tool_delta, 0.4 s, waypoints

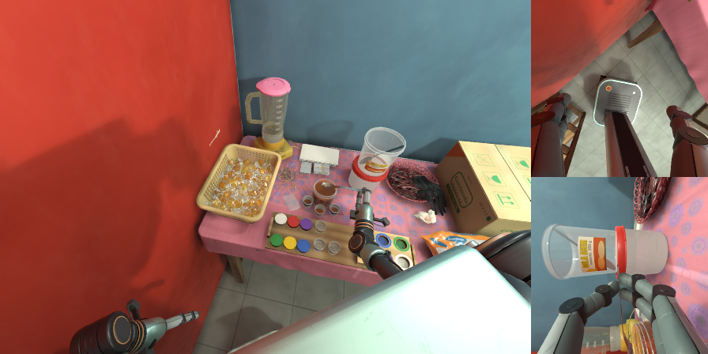R 371 741 509, 28 10 96, 2 99 -11, 0, tips 0 -7 144, 12 6 146, -12 6 145. L -249 733 62, 15 98 12, 83 -19 52, 126, tips 0 75 145, 12 -74 147, -12 -74 147. Base. Camera 863, 0 79 62, 100 0 0

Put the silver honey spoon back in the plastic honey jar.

R481468502501503451501t500523486i500482491m500480489 L499500500500500500500 B500500500
